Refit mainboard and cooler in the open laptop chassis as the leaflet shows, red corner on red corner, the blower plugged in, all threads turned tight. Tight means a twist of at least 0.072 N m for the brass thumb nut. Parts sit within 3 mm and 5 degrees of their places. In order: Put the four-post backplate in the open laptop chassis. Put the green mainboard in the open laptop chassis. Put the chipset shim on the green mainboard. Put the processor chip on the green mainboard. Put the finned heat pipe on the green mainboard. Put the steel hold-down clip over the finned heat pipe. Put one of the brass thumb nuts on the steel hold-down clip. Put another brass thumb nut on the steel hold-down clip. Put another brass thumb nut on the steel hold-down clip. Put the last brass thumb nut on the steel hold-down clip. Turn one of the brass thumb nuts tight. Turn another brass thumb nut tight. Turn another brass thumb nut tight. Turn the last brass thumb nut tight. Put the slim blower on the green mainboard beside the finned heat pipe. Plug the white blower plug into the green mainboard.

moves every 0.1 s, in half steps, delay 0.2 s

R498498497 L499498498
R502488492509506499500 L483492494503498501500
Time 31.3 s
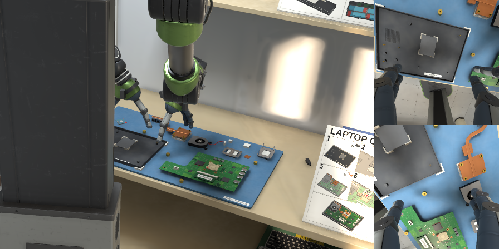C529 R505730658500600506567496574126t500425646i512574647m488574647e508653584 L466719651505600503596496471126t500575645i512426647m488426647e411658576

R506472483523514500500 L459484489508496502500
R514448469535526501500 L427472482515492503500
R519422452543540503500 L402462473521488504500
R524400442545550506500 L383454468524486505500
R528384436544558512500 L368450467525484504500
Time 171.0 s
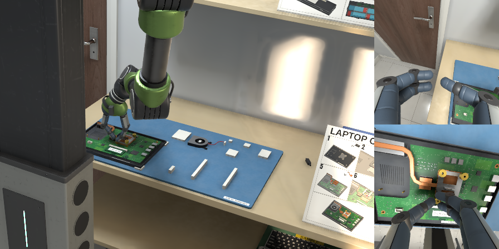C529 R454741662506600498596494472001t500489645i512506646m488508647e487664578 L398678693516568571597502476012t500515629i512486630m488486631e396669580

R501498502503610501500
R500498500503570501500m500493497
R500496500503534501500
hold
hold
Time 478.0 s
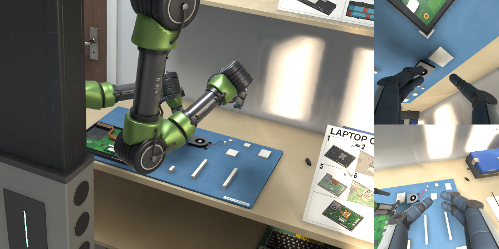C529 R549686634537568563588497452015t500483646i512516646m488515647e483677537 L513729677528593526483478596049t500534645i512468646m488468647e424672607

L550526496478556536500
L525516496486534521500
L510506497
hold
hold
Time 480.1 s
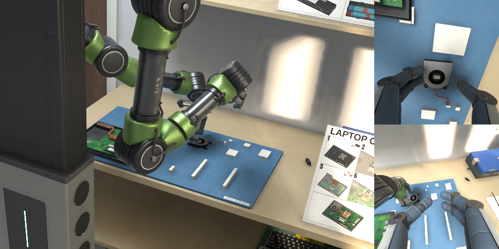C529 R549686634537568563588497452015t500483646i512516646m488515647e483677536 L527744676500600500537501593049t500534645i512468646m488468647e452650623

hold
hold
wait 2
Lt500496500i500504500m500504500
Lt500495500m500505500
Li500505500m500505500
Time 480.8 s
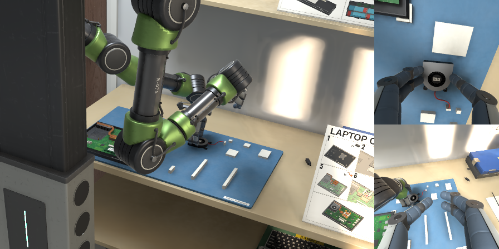C529 R549686634537568563588497452015t500483646i512516646m488515647e483677536 L527745676500600500537500593049t500534645i512467646m488468647e453649623

Lt500495500i500505500m500505500
Lt500495500i500504500m500506500
Lt500500501i500499500
Lt500498499i500502499m500502499
Lt500495498i500504499m500505498
L497498499t500493498i500506499m500506498
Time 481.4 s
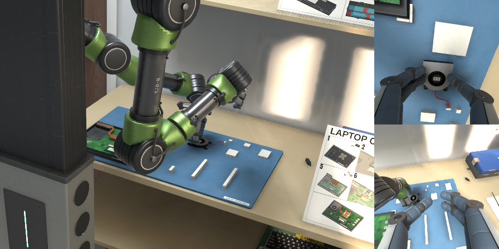C529 R549686634537568563588497452015t500483646i512516646m488515647e483677536 L527745676500600499537501593041t500529646i512471646m488471647e453649623

L497478499
L497454499
L495430498501498497500
L489420497503492494500
L476426497507474483500
L461438495512456471500
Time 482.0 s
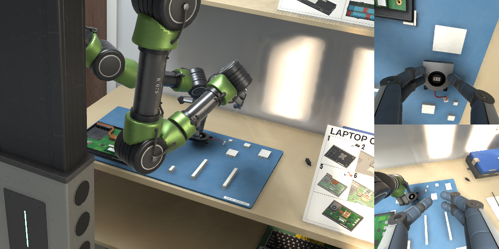C529 R549686634537568563588497452015t500483646i512516646m488515647e483677536 L527737676501600500536500593041t500529645i512471647m488471647e449654621

L453450495515442463500
L446458496516434458500
L446462496514432457500
L444466496511430456500
L446470496506432456500
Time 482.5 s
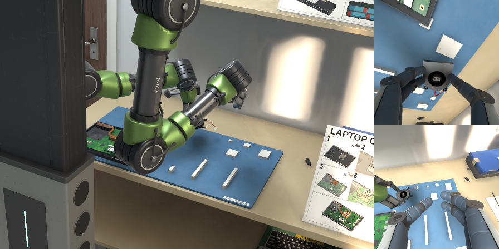C529 R549686634537568563588497452015t500483646i512516646m488515647e483677536 L520726676521597512501487599041t500529645i512471647m488471647e433667612

L444474496504432455500
L444476497499432455500
L444478496495432455500
L444480496489434454500
L442482496487434453500
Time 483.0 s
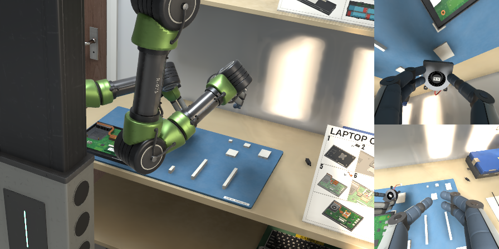C529 R549686634537568563588497452015t500483646i512516646m488515647e483677536 L509719676541586531449493586041t500529645i512471647m488471647e419674604

L442484496485436454500
L442484496482436453500
L442486496478438453500
L442488496475438452500
L440490497472438454500
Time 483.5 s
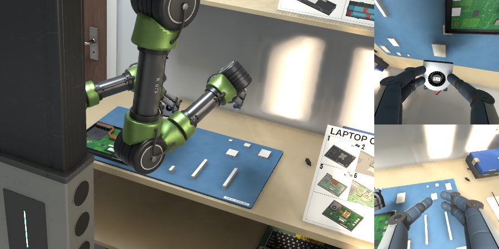C529 R549686634537568563588497452015t500483646i512516646m488515647e483677536 L497716676550574544418524552041t500529645i512471647m488471647e409676600

L442492496470438455500
L442494496468440456500
L442496496466440457500
L440496497464440458500
L440498497464440460500
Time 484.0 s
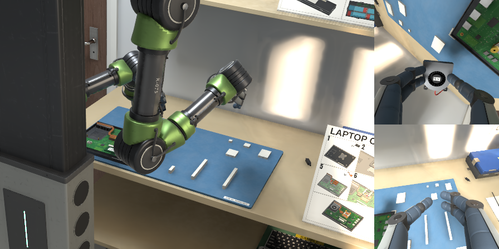C529 R549686634537568563588497452015t500483646i512516646m488515647e483677536 L485714675552567552419559505041t500529645i512471647m488471647e401678596

L440500497462440461500
L443502498460442462500
L443504498459440465500
L443504498458440468500
L443506498457438470500
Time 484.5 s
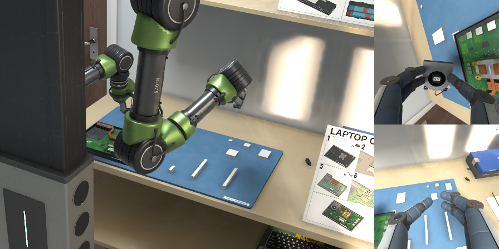C529 R549686634537568563588497452015t500483646i512516646m488515647e483677536 L473714675548568556448573456041t500529645i512471647m488471647e395678593

L444508497456438471500
L444510497455438474500
L444510497456436476500
L445512499456436480500
L445512499457434482500
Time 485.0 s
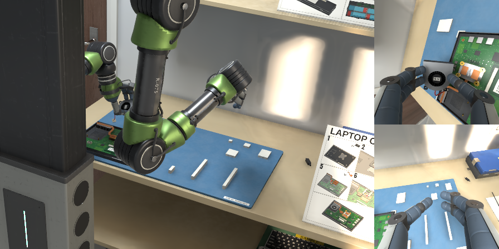C529 R549686634537568563588497452015t500483646i512516646m488515647e483677536 L461716675538576552492559420041t500529645i512471647m488471647e393678591

L448514500457434486500
L448514500456432489500
L451516501456432494500
L451516501456432498500
L453518500456432503500
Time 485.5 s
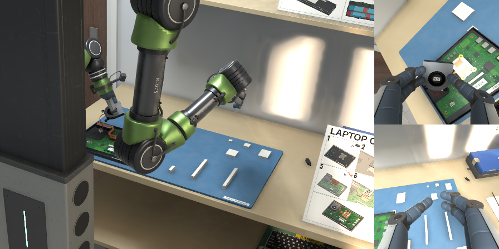C529 R549686634537568563588497452015t500483646i512516646m488515647e483677536 L449719675524588540539529413041t500529645i512471647m488471647e393678591

L453518500455432505500
L453518500456432507500
L454516502457434509500
L460516501462442509500
L467514501468452508500
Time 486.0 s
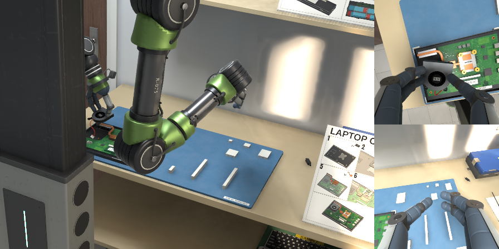C529 R549686634537568563588497452015t500483646i512516646m488515647e483677536 L439724675507598517578506437041t500529645i512471647m488471647e394678595

L479508499479470507500
L488504499490484503500
hold
hold
hold
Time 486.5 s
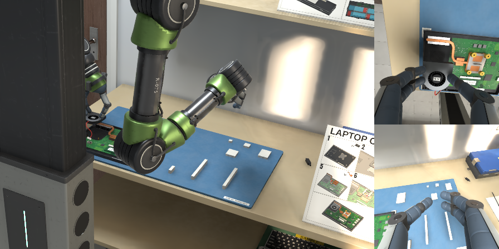C529 R548686634537568563588497452015t500483646i512516646m488515647e483677536 L433726676500600500592500460041t500529645i512471647m488471647e395678599

hold
L499498498
L499504498
L499516498
L500528500499500503500
L501532502
L504530507
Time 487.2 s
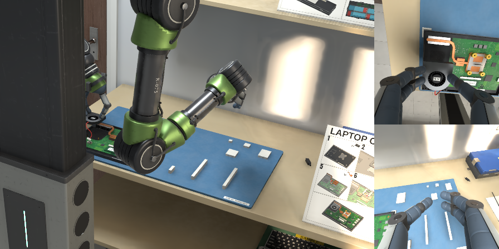C529 R548686634537568563588497452015t500483646i512516646m488515647e483677536 L433727675500600500592500460041t500529645i512471647m488471647e395678599

L506526512
L507524514
L507524517
L507524517
L507524517
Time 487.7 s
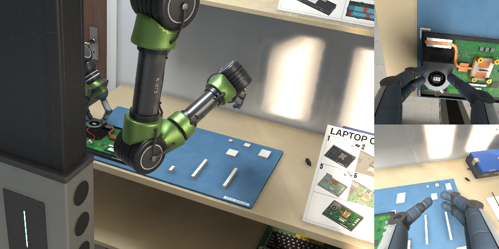C529 R548686634537568563588497452015t500483646i512516646m488515647e483677536 L434734677499600500592501460041t500529645i512471647m488471647e396678601

L507524514
L507522514
L506518511
hold
L499504503
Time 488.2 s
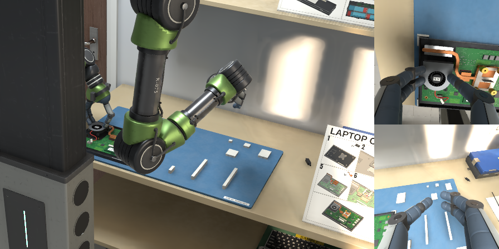C529 R548686634537568563588497452015t500483646i512516646m488515647e483677536 L436739681499600500592501460041t500529645i512471647m488471647e397677605

hold
hold
hold
hold
hold
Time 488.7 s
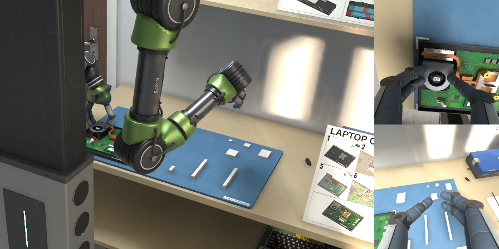C529 R548686634537568563588497452015t500483646i512516646m488515647e483677536 L436740682499600500592501460041t500529645i512471647m488471647e397677607

hold
L499502498
L499506498502502499500
L499510498
L499510498
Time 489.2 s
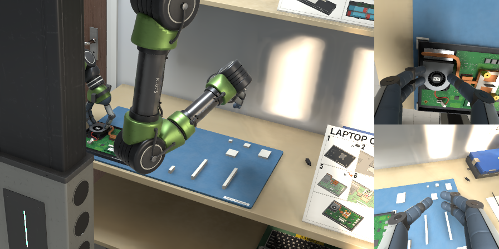C529 R548686634537568563588497452015t500483646i512516646m488515647e483677536 L436741682499600500592501460041t500529645i512471647m488471647e397677607

L499510498
L499510498
L499510498
L499510498
L499510498
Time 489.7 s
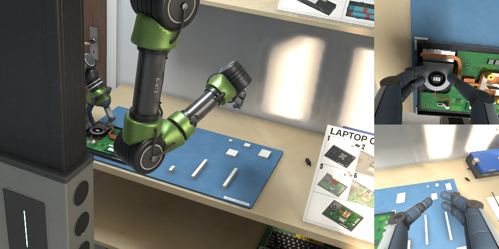C529 R548686634537568563588497452015t500483646i512516646m488515647e483677536 L436743682499600500591501459041t500529645i512471647m488471647e397677607

L499508498
L499498498
hold
hold
hold
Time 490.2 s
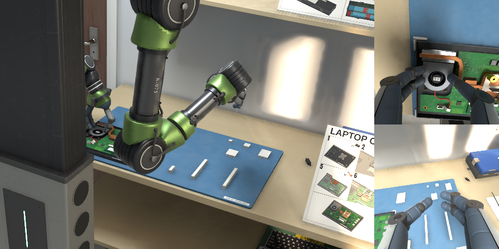C529 R548686634537568563588497452015t500483646i512516646m488515647e483677536 L436744682499600501591501459041t500529645i512471647m488471647e397677607

hold
hold
hold
hold
hold
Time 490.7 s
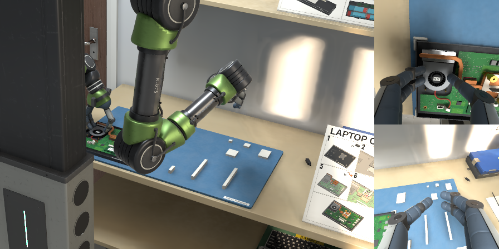C529 R548686634537568563588497452015t500483646i512516646m488515647e483677536 L436744682499600500591501459041t500529645i512471647m488471647e397677607

hold
hold
Li500505499
Lt500497499i500503499m500503499
Lt500501500i500499500m500499500
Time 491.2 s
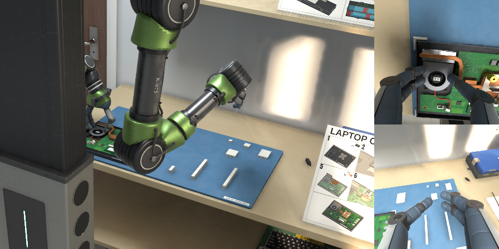C529 R548686634537568563588497452015t500483646i512516646m488515647e483677536 L436744682499600500591501459041t500529645i512471647m488471647e397677607

Lt500503500i500498500m500498500
L499492498
L499472498
L500454487506506499500
L502446456520522494500
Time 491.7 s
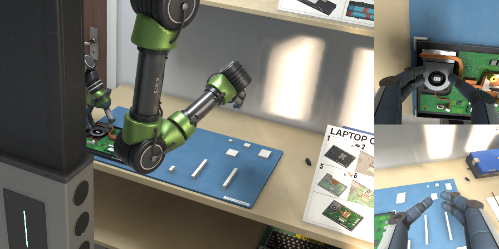C529 R548686634537568563588497452015t500483646i512516646m488515647e483677536 L436744682499600500591501459044t500531645i512470646m488470646e397677607

L504454421538540491500
L506474391554556490500
L507492384559560492500
L506506400550552496500
L504510430538536498500
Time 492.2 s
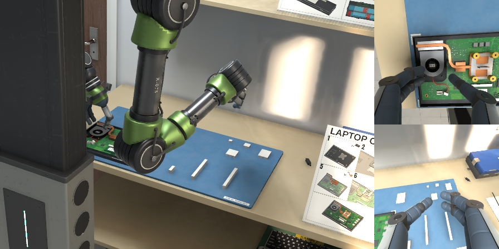C529 R549686634537568563588497452015t500483646i512516646m488515647e483677536 L437736673505598518582506444045t500532645i512469647m488469646e393678590

L502508465521520501500
L500504487509508500500
hold
L499500498
hold
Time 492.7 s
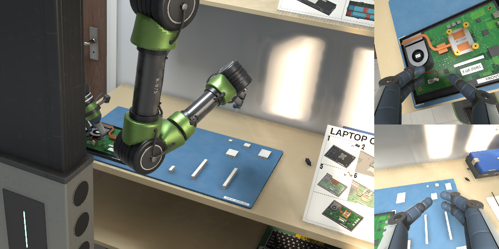C529 R548686634537568563588497452015t500483646i512516646m488515647e483677536 L438736659514591540566522428045t500532645i512469647m488469646e384676571

hold
hold
hold
L501500497
hold
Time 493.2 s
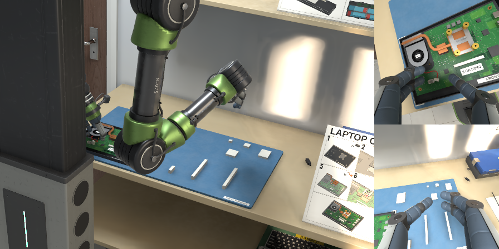C529 R548686634537568563588497452015t500483646i512516646m488515647e483677537 L438737659514591540566522428045t500532645i512469647m488469646e384676571

hold
hold
L499500498505518509500t500498500i500502500m500502500
L499500498510538520500t500490500i500511500m500511500
L497500499515564533500t500489500i500512500m500512500
L496500497520582543500t500489500i500512500m500512500
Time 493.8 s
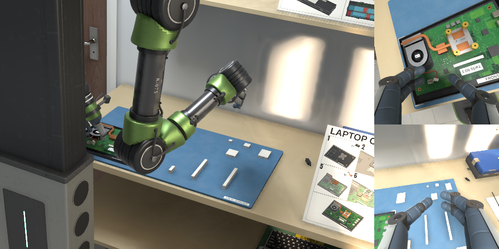C529 R548686634537568563588497452015t500483646i512516646m488515647e483677536 L438737659514591540564523427045t500532645i512470647m488470646e384676571

L496500497525596552500t500499500i500501500m500501500
L497500495530604557500t500495499i500504499m500503499
L498500496531604560500t500496500i500504500m500504500
L497500495532604562500t500496500
L495500496532602567500t500501500i500499500m500499500
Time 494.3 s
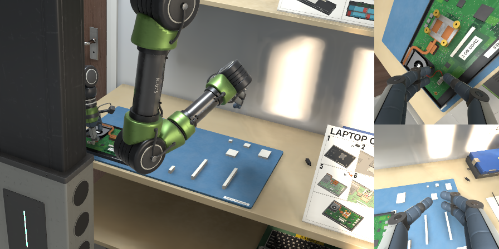C529 R549686634537568563588497452015t500483646i512516646m488515647e483677536 L438737659512587547504547412024t500521645i512481646m488480646e383677576

L496500497529600568500t500497499i500503499m500502499
L496498497526598572500t500498500i500501500m500501500
L497498499519598576500t500498500i500503500m500503500
L497498499512596579500t500496499i500504499m500504499
L497498499502594582500t500495499i500505499m500505499
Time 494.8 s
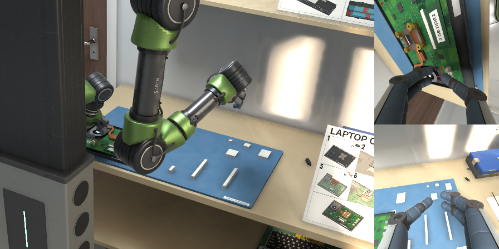C529 R549686634537568563588497452015t500483646i512516646m488515647e483677536 L437737659511581558425545452015t500516645i512485646m488484646e379677579

L500498500492592583500t500500501i500501500m500500501
L500498500481588584500i500497501m500498501
L498498501466586583500t500503501
L499498503454582580500
L499498503440578574500
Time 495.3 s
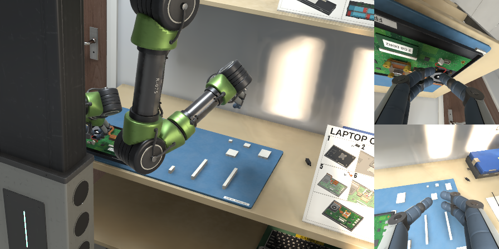C529 R549686634537568563588497452015t500483646i512516646m488515647e483677536 L437737659502585553402491518010t500514645i512488646m488487646e380677583

L500498504429574571500
L500498504418568563500
L500500504409562559500
L501500506404554554500
L501504506406548549500
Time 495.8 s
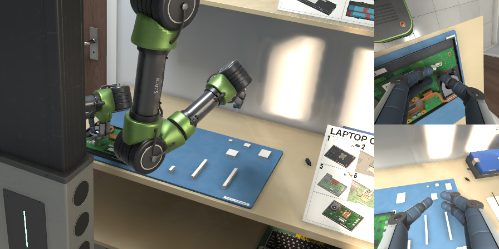C529 R549686634537568563588497452015t500483646i512516646m488515647e483677536 L437737659474595519442469575013t500516645i512485646m488485647e390678589

L500512504423536538500
L499522503445526524500
L499520498469514514500
hold
hold
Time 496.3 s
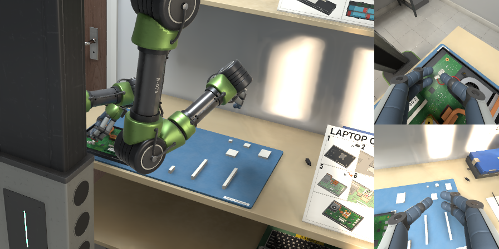C529 R549686634537568563588497452015t500483646i512516646m488515647e483677536 L437739659443579477475510596013t500516645i512485646m488485647e407677602

hold
hold
hold
hold
hold
L498500501
